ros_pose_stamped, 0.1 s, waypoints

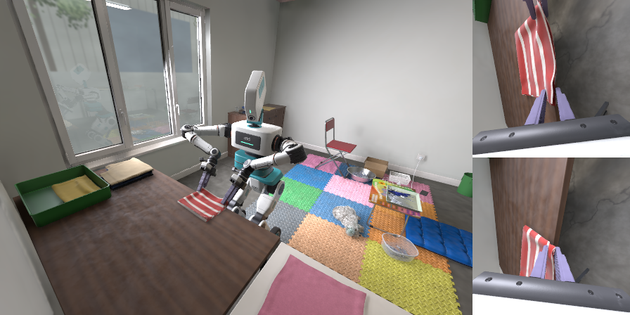R 493 -99 775, 70 14 -70, -71 0 -71, 18. L 492 102 776, 70 -14 -70, -71 0 -71, 24. Base. Camera 1193 696 1478, -73 -55 -41, -61 79 3
right_pose: {position: {x: 0.4925, y: -0.0987, z: 0.7751}, orientation: {x: -0.670, y: 0.634, z: -0.223, w: 0.317}}
right_gripper: {position: 0.0178}
left_pose: {position: {x: 0.4921, y: 0.1023, z: 0.7757}, orientation: {x: -0.633, y: 0.670, z: -0.316, w: 0.225}}
left_gripper: {position: 0.0244}
base: {forward: 0.0000, left: 0.0000, turn_left: 0.000}

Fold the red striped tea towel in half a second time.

right_pose: {position: {x: 0.4903, y: -0.0984, z: 0.7761}, orientation: {x: -0.670, y: 0.632, z: -0.227, w: 0.317}}
right_gripper: {position: 0.0128}
left_pose: {position: {x: 0.4901, y: 0.1021, z: 0.7768}, orientation: {x: -0.632, y: 0.669, z: -0.320, w: 0.226}}
left_gripper: {position: 0.0165}
base: {forward: 0.0006, left: 0.0000, turn_left: 0.000}
